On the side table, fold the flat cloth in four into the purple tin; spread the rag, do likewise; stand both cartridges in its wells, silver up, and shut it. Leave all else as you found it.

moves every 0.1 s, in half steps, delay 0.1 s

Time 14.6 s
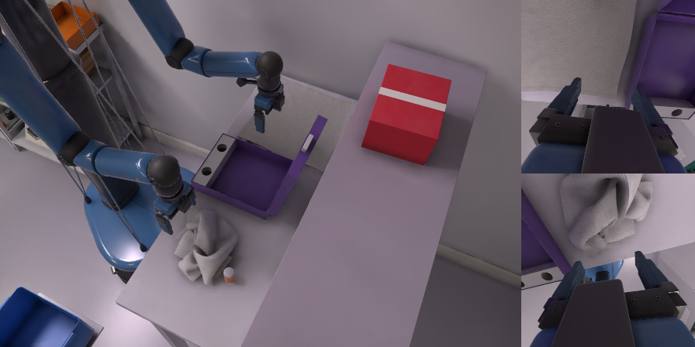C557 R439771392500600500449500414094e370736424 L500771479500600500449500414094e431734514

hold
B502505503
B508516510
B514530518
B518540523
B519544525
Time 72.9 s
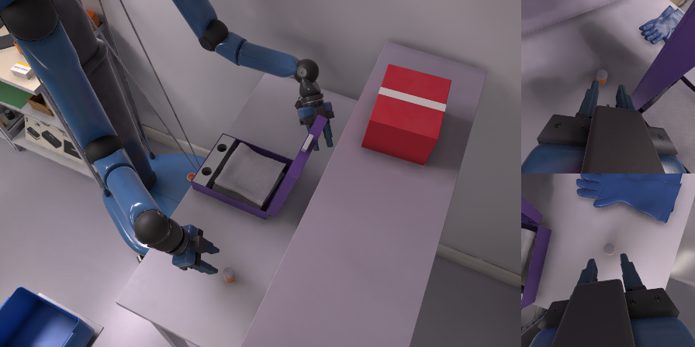C557 R466768358550586500500500400044e391733422 L543769449524563426405500469034e458728528

hold
hold
hold
L499500498
hold
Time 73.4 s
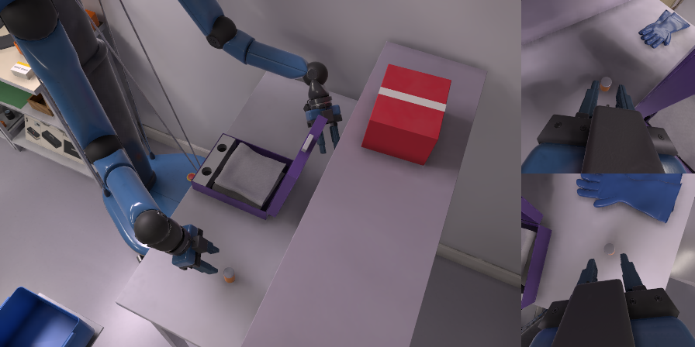C557 R466768358550586500500500400044e391733422 L547769447522562424404500472034e463724526

R500504500 L500504500
R500518500e502518499 L500518500e500518500
R500534500e502536499 L500534500e500536500
R500544500e500544500 L500544500e500544500
R500546500e500542500 L500546500e500542500
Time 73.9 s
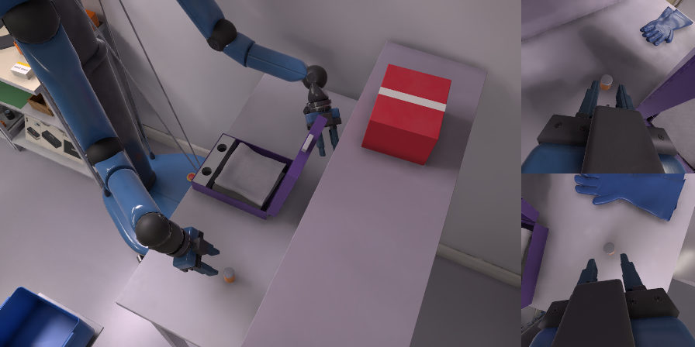C557 R466772358550586500500500400044e391737422 L547774447522562425404500472034e463728526

R500542500e500540500 L500542500e500542500
R498528501e502536499 L500528500e498538501
R498510501
L498500501
hold
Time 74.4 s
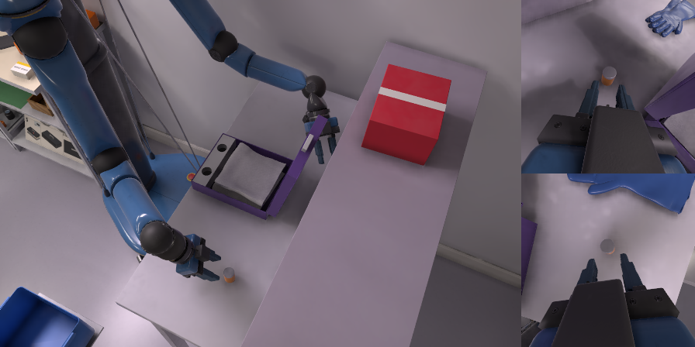C557 R466781358550586500500500400044e391747422 L547783447522562425404500472034e463738526

hold
hold
R513512500 L505508484499502498510
R529524498 L509514466
R536530499499498503500 L510518459500502500500
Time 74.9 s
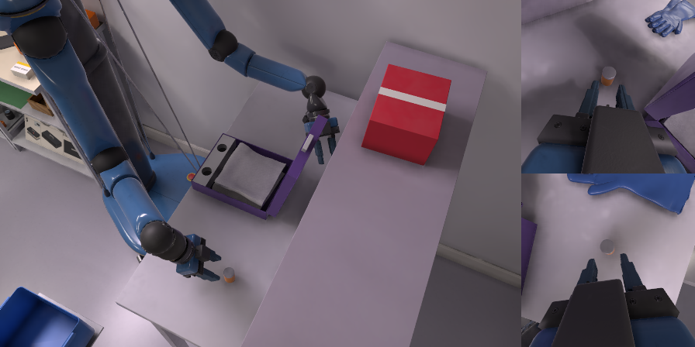C557 R467782358551586500500500400044e391746421 L547783445522561424404500473034e464736525

R536528499 L511520458500502500500
R530524500 L511516465
R522518499 L507510476
R512508501 L502504487
hold
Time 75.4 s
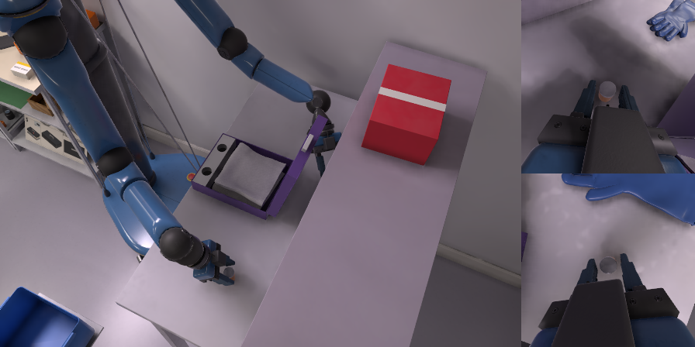C557 R475789357549587501501500400044e396744419 L550788435521561424403500474044e471727518

R498498501
hold
R498500501500500500460 L498500501500500500460
R500500500500500500460 L500500500500500500460
R500500500500500500460 L500500500500500500460
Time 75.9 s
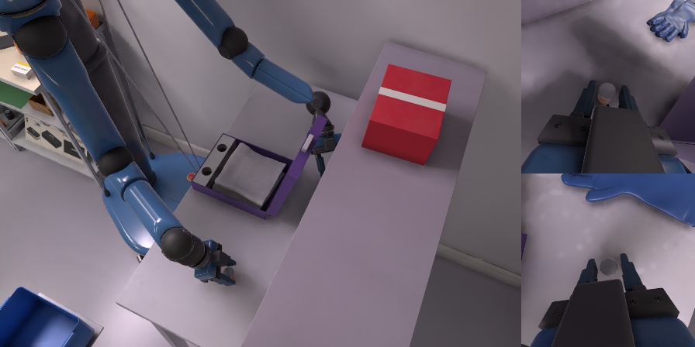C557 R475789358550587500501500400044e396744419 L550788435521561424404500474044e472727517

hold
R498498501500500500465 L498500501500500500467
hold
R500500500
R500500500
hold
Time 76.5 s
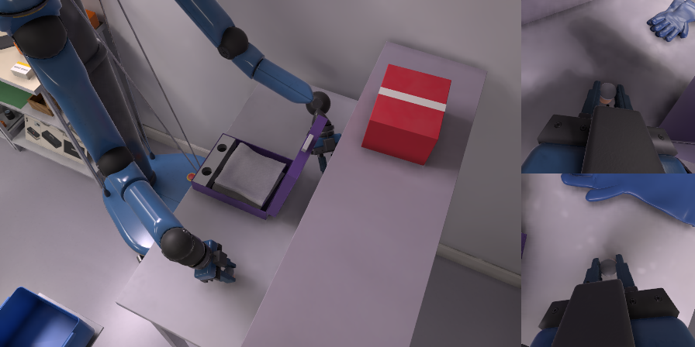C557 R475789358549587500501500400029e396744419 L550788435521561424404500474029e472727517

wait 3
R493486522 L499488523
R487470548 L498476547
R481456571500498500500 L489468565
R479446584 L471464570
R477444589500498500500 L445466563
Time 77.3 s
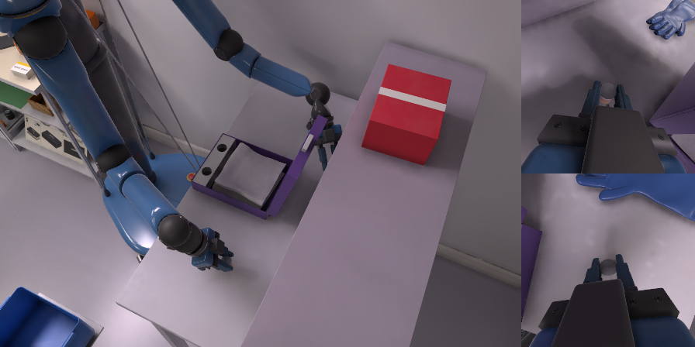C557 R473784366549587500501500400029e392747426 L549784443521562424404500474029e466734524

R475446590502496499500 L422468550
R475454593502496499500 L413472541
R474464595502494499500 L409474537
R474478600500492500500 L408478535
R474490604500492500500 L404480533
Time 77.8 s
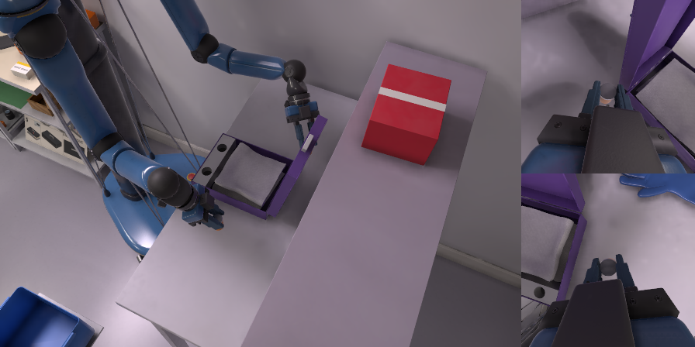C557 R466770391550587502504499400029e383753440 L529776458522562424404501473029e444748536

R472500605503492501500 L401482527
R470504606503490501500 L399484522
R472504605500490500500 L398488518
R473504603500490500500 L399490515
R472506601502490499500 L398492513
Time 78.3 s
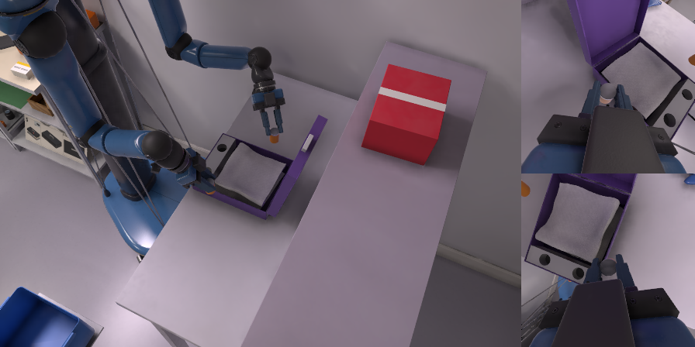C557 R459770420549587505512499401029e368754453 L502771465522561424404501473029e421754547

R475510593502490499500 L399492511
R484524559 L400494499
R493534526 L400496487
R499524507 L408502472
L422510464
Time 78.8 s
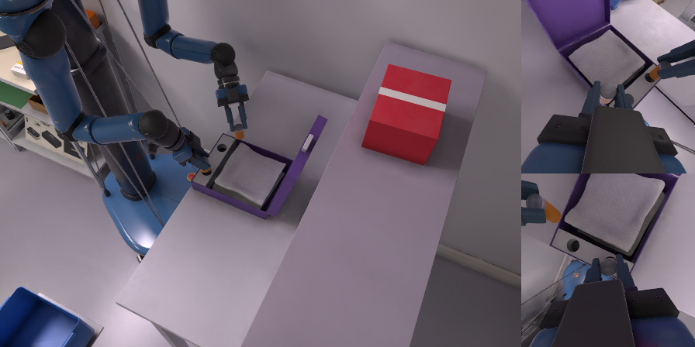C557 R453775439549587508518500402029e354753457 L474769466522561424404501473029e402753560

L450524474
L478532489
R500500500 L495524498
hold
L500500500
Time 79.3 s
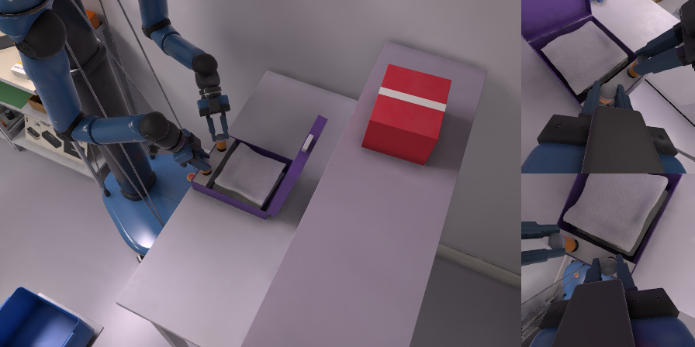C557 R453776439549587509518500402029e353753457 L463775461521561424404500474029e401752567

hold
hold
R502506499 L501506497
R504512500 L503512496
R504514500 L501514497
R502514499 L500512500
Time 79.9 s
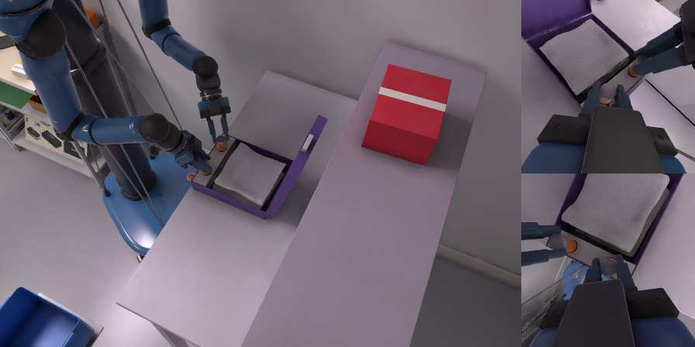C557 R454778439549587509518500402029e353753457 L463777460521561424404500474029e401752567

L498508501
hold
hold
hold
R500508500 L500508500
R500518500 L500518500
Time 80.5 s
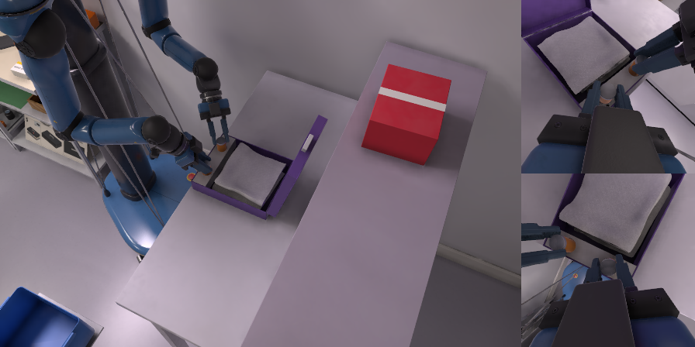C557 R454779439549587509518500402029e353753457 L463778460521561424404500474029e401752567

R498522501 L500520500
R498518501 L500518500
R500510500
hold
hold
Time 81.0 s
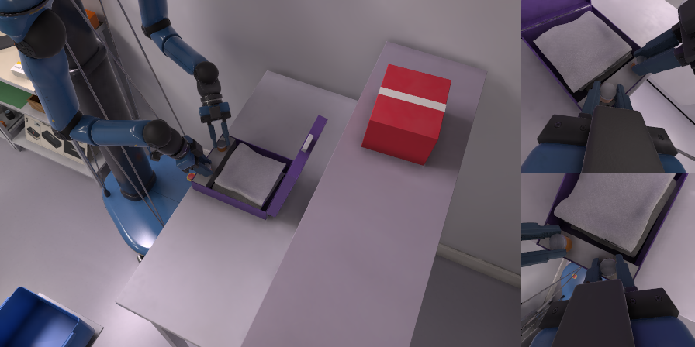C557 R454783439549587509518500402029e351752458 L463782460521561424404500474029e401751568

L500504500
R500502500500500500539 L500504500501500502515
hold
hold
hold
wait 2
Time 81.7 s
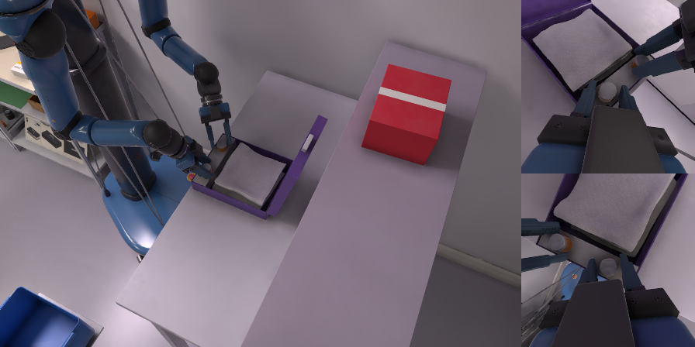C557 R454784439549587509518500402050e351752458 L463783460521561424404500474044e401752568

hold
hold
R496496500 L499494503
R493478499 L498476510
R492452498 L497456520
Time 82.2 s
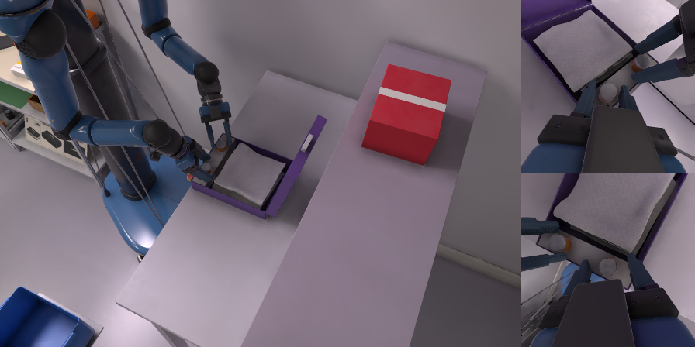C557 R453783439549587509518500402068e351752458 L463782461521561424404500474044e401751568

R503432496500506500500 L505446536
R517422493499514498500 L519446553
R543420491500526496500 L538458568
R564424489500536496500 L552472577
R577426486500540496500 L557478581
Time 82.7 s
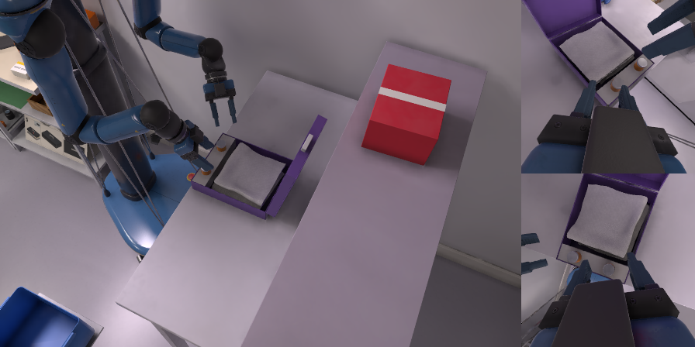C557 R459763438552586501503499400068e360754455 L468769474521561424404500474044e395750567

R578428486499540494500 L556480579
R576428485499538494500 L546484566
R574428486500534496500 L533486548
R576430485500526496500 L516492526
R577434482498520496500 L506498508
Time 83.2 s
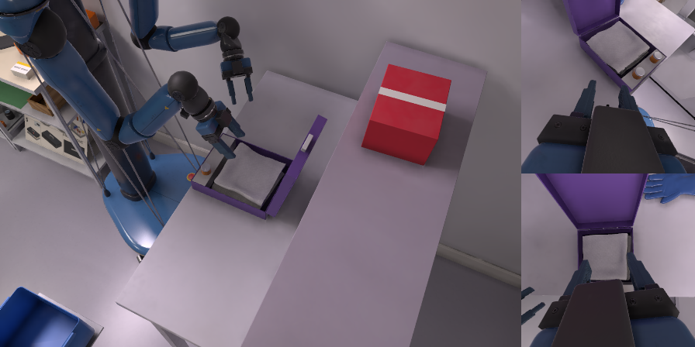C557 R480744433553583482468500405068e389752450 L480764492521561424404500474044e393751556

R577436479499516498500
R578436477499510498500
R580438476499504498500
R582442475499502498500
R580442476
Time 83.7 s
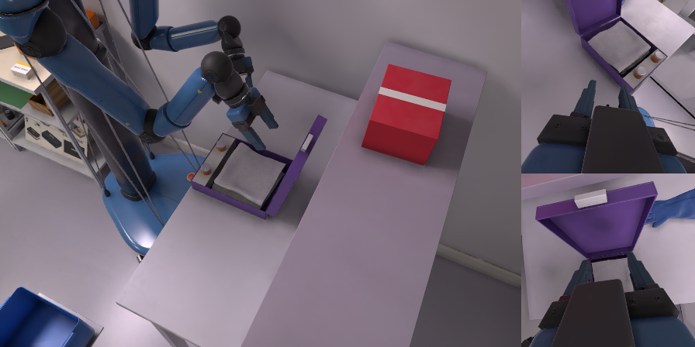C557 R502727427552582476459499409068e418741447 L480764492521561424404500474044e394752555

R578444477
R562454481
R544466485
R523482492
hold
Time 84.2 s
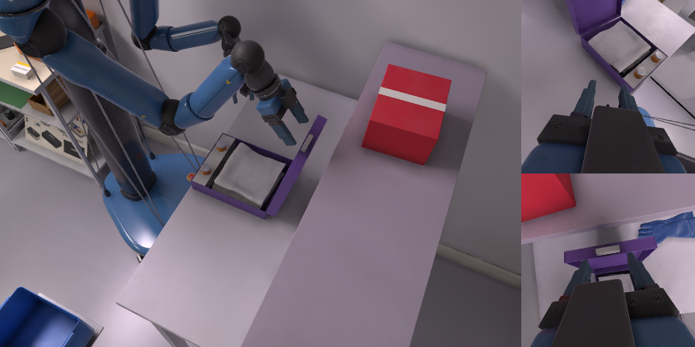C557 R519715422552582476458499409068e435726444 L480764492521561424404500474044e394752555

hold
hold
hold
hold
R507508496504500507500
R512516493508500516500
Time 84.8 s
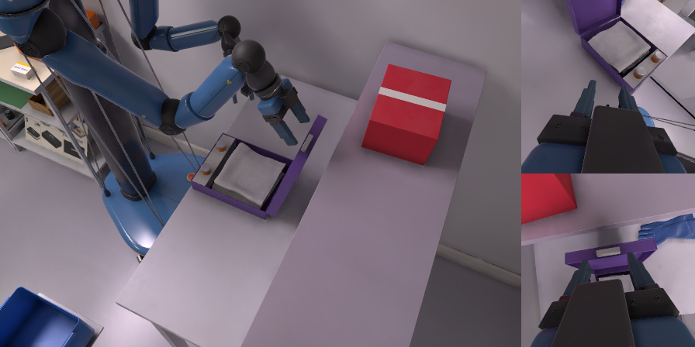C557 R519714422552582476458499409068e435726443 L480764492521561424404500474044e394752555

R516520492510500519500
R518522491508500519500
R514526492505500513500
R509526495503500505500
R504516498
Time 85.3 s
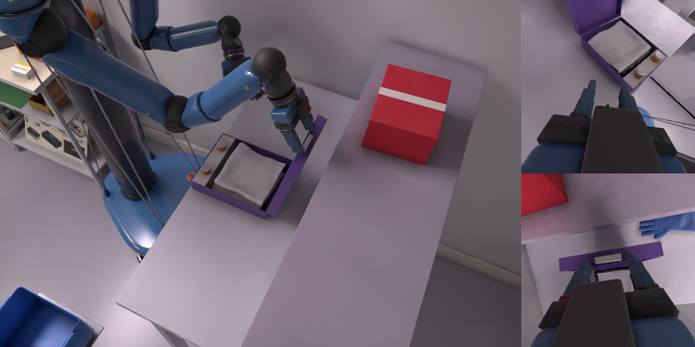C557 R523721420539590482458499409068e440720441 L480764492521561424404500474044e394752555

hold
R500506500501500502500
R502506499
hold
R502506499500500500496
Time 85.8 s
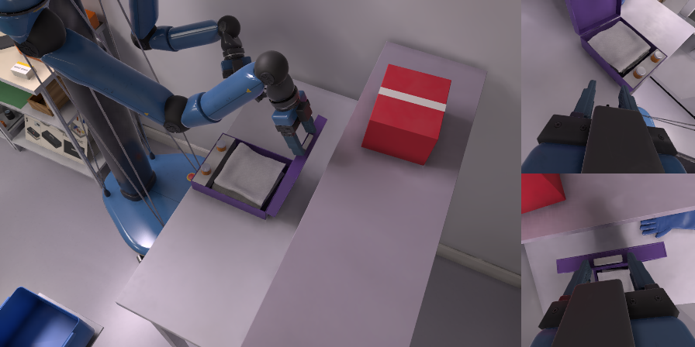C557 R523722420538591482458500409068e440720440 L480764492521561424404500474044e394752555

hold
hold
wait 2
R502506499500500500496
hold
R502506499500500500496
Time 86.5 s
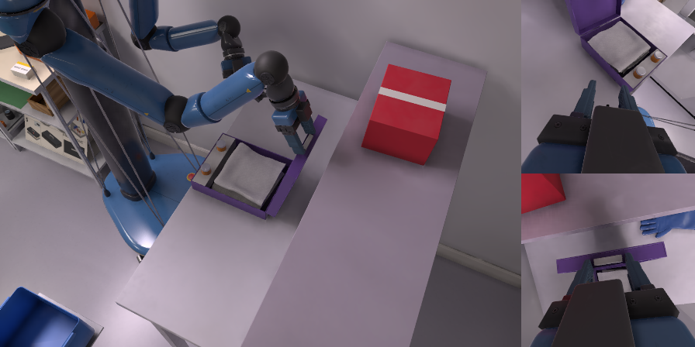C557 R523722420538591482458500409060e440720440 L480764492521561424404500474044e394752555

hold
R502506499500500500496
hold
R502506499500500500496
hold
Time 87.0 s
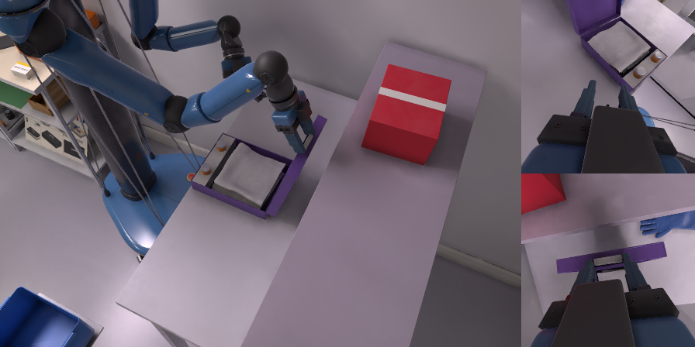C557 R523722420538591482458500409053e440720440 L480764492521561424404500474044e394752555

R502506499500500500496
hold
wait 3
R481500508496500493500
R460496519491500482500
R436496529489500474500
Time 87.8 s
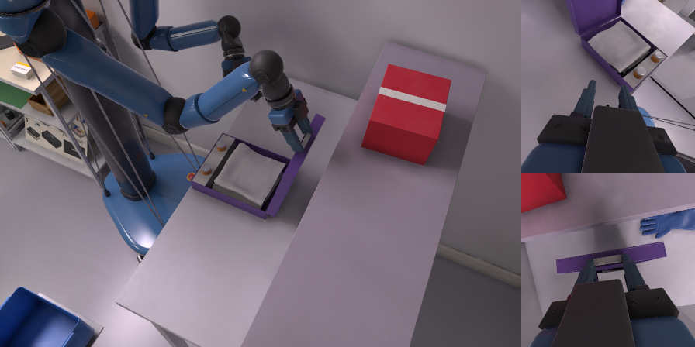C557 R521721421542588480458500409050e439722441 L480764492521561424404500474044e394752555

R418498537487500471500
R405506543490500476500
R402514545492500484500
R405524543493498488500
R407532543495498491500
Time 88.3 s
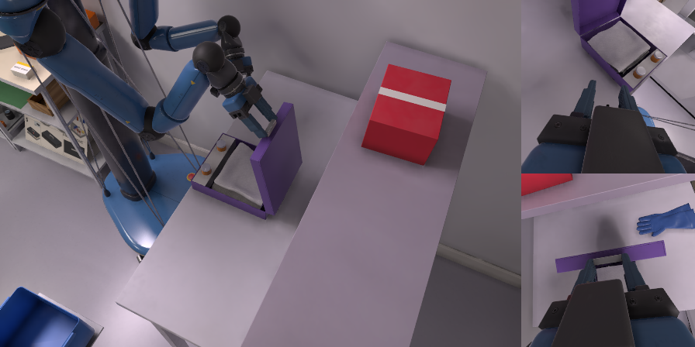C557 R497721432561574471458499409050e417741450 L480764492521561424404500474044e394752555

R407542543
R409550542
R412560540
R418566537
R423574534502498504500
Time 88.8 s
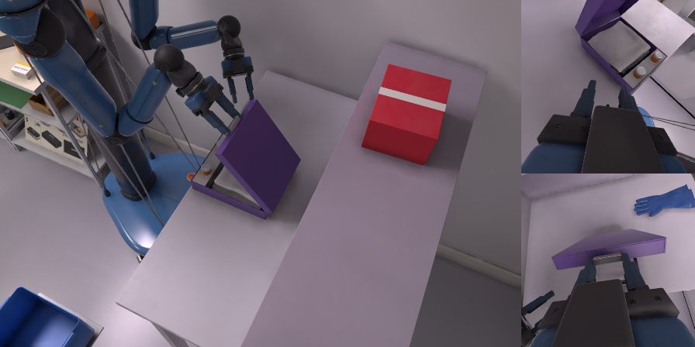C557 R472734443564571470458499409050e388753454 L480764492521561424404500474044e394752555

R430582530
R437590527502500504500
R442594524
R450600522
R459600517
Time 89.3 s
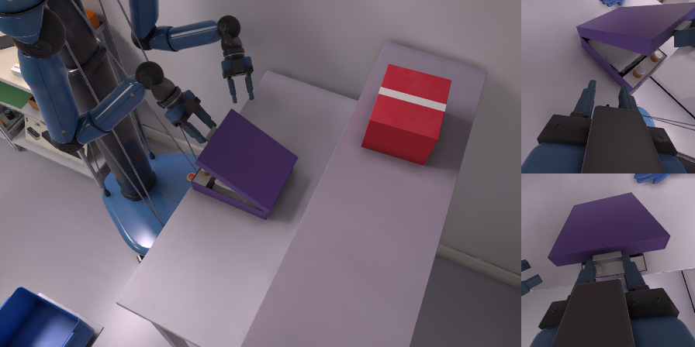C557 R455757451562573471458500409050e354753447 L480764492521561424404500474044e394752555

R468596512
R478586509
R485566506
R490548503
R494538501
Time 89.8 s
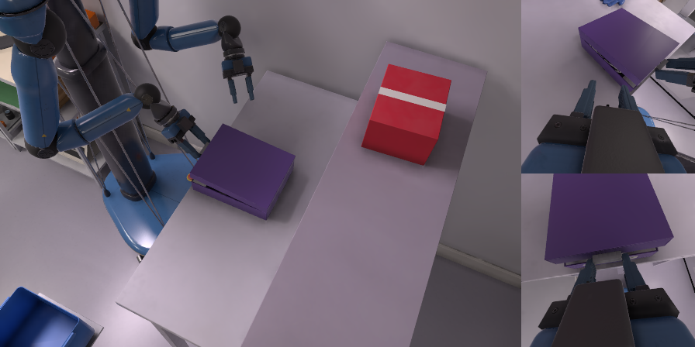C557 R449779454563573471458500409050e340748439 L480764492521561424404500474044e394752555

R494534501501500502500
R496520502
R498506501
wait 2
R498502501501500502518
hold
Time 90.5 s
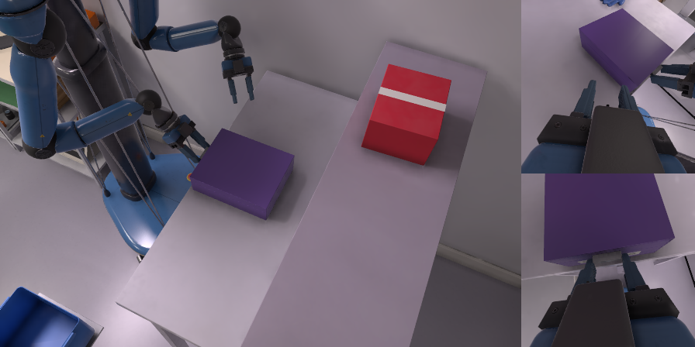C557 R448785454562573472458500409050e339748438 L480764492521561424404500474044e394752555

hold
hold
hold
hold
R493488499498500501500
